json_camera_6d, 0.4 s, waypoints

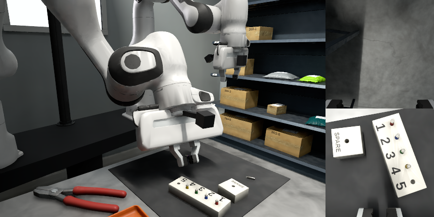R 53 107 483, 20 96 -19, -89 10 -44, 14. L 251 -117 853, 0 97 26, 68 -19 71, 80. Camera 270, 0 -97 -26
{"right": {"position": [0.053, 0.107, 0.483], "rotation": [0.407, -0.259, -0.876, -0.890, 0.100, -0.444], "gripper": 0.014}, "left": {"position": [0.251, -0.117, 0.853], "rotation": [-0.735, -0.175, 0.655, 0.678, -0.186, 0.711], "gripper": 0.080}}

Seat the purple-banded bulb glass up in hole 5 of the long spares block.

{"right": {"position": [0.063, 0.092, 0.535], "rotation": [0.688, 0.147, -0.711, -0.725, 0.171, -0.667], "gripper": 0.014}, "left": {"position": [0.251, -0.117, 0.853], "rotation": [-0.735, -0.175, 0.655, 0.678, -0.186, 0.711], "gripper": 0.080}}
